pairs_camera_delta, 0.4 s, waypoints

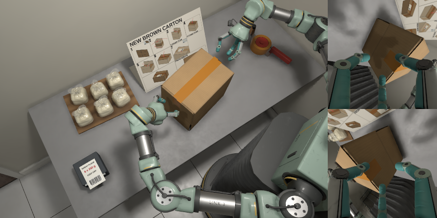R 297 -267 1242, -43 73 53, 89 42 16, 67, tips 0 -41 147, 36 21 147, -36 21 147. L 12 7 1122, 44 -11 89, -36 -93 6, 66, tips 0 41 146, 35 -20 147, -35 -21 146. Base. Camera 1252, 0 -40 -92

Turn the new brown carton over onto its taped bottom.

R: position x=-19 y=+36 z=+44 rotation rx=-3.9 ry=-3.9 rz=+1.3 grip=+1 thumb thumb_x=+0 thumb_y=+0 thumb_z=+0 index index_x=+0 index_y=+0 index_z=+1 middle middle_x=+0 middle_y=+0 middle_z=+1 | L: position x=+20 y=+3 z=+59 rotation rx=+4.0 ry=+3.1 rz=-1.9 grip=-1 thumb thumb_x=+0 thumb_y=+0 thumb_z=+0 index index_x=+0 index_y=+0 index_z=+0 middle middle_x=+0 middle_y=+0 middle_z=+0 | base forward=+0 left=+1 turn_left=+0.0
